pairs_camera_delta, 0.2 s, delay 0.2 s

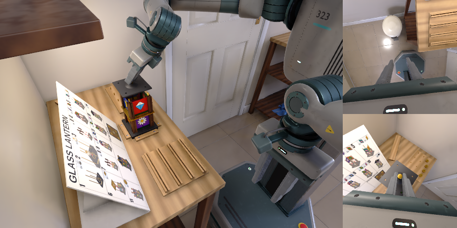R -146 -128 742, -51 43 75, 48 -58 66, 17. L 227 173 485, 1 75 66, -50 -57 65, 46. Base. Camera 630, -1 -75 -66

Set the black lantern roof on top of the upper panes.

R: position x=+9 y=+11 z=+6 rotation rx=-0.1 ry=+0.6 rz=+0.0 grip=-8 | L: position x=+0 y=+0 z=+0 | base forward=+0 left=+0 turn_left=+0.0
